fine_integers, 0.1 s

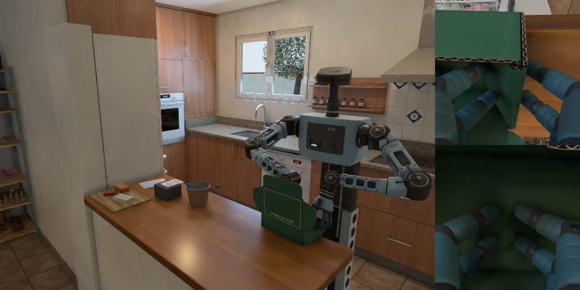R 408 0 956, 1 0 -100, -2 100 0, 14, tips 18 -15 129, 19 15 129, -19 15 129, -19 -18 130. L 393 124 989, 40 -8 -91, 5 100 -6, 29, tips 18 22 130, 19 -24 130, -19 -17 129, -19 20 130. Base. Camera 1491 661 1627, -67 -70 -23, -72 69 -1
40751,-21,95608,-285,31352,-29,1381,1842,-1501,12929,1857,1499,12920,-1857,1519,12942,-1857,-1797,12956,39268,12430,98893,497,27215,-995,2949,1838,2208,12996,1857,-2361,12992,-1857,-1738,12934,-1857,1988,12964,0,0,0

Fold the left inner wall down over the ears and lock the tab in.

40552,-166,94446,-310,31406,-37,2135,1858,-1913,13107,1857,1796,13043,-1857,1892,13102,-1857,-1770,13103,39540,12276,98121,175,27220,678,2580,1837,2176,12990,1857,-2118,12993,-1857,-1940,12985,-1857,1994,13016,-7,5,1
